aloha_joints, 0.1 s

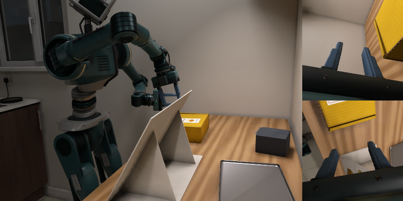R joints 109 13 -110 109 87 -70 6, 417 4 199, 26 1 -96, 96 -1 26, 60. L joints 8 55 -69 133 -63 -93 7, 370 259 150, 94 33 -3, -3 0 -100, 40. Torso joints 489. Base. Camera 721 -1106 431, -33 92 -20, 94 33 -4
[0.136, 0.954, -1.210, 2.324, -1.105, -1.622, 0.117, 0.36, 1.903, 0.233, -1.920, 1.898, 1.522, -1.224, 0.099, 0.54, 0.489, 0.000, 0.000, 0.000]

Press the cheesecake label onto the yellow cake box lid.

[0.136, 0.955, -1.210, 2.324, -1.105, -1.622, 0.118, 0.36, 1.902, 0.231, -1.920, 1.895, 1.523, -1.225, 0.098, 0.54, 0.489, 0.000, 0.000, 0.000]
